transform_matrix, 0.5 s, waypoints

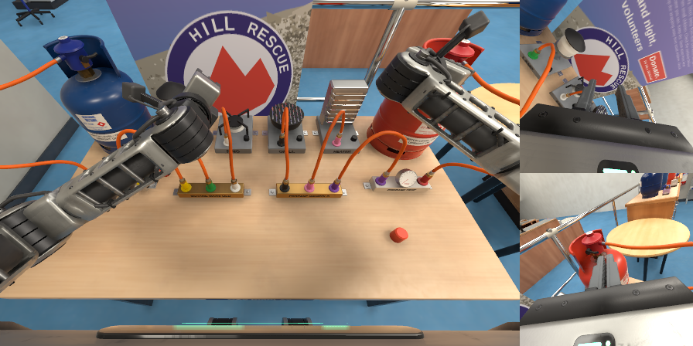R 562 -405 1086, 55 -81 -20, -83 -56 -1, 4. L 521 135 1058, 95 15 -29, 32 -63 71, 37. Base. Head 0 54. Camera 113 0 1324, 58 0 -81, 0 -100 0
right matrix: 0.103 -0.831 0.546 0.562 -0.176 -0.556 -0.812 -0.405 0.979 -0.013 -0.203 1.086; gripper: 0.004
left matrix: 0.075 0.318 0.945 0.521 0.758 -0.634 0.153 0.135 0.648 0.705 -0.288 1.058; gripper: 0.037
base: 0.000 0.000 0.000
head: 0.001 0.948

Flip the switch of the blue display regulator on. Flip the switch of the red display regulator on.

right matrix: 0.075 -0.885 0.460 0.599 -0.163 -0.466 -0.870 -0.414 0.984 -0.010 -0.179 1.099; gripper: 0.000
left matrix: -0.080 0.536 0.841 0.579 0.524 -0.695 0.493 0.247 0.848 0.480 -0.225 1.088
base: -0.001 0.000 0.000
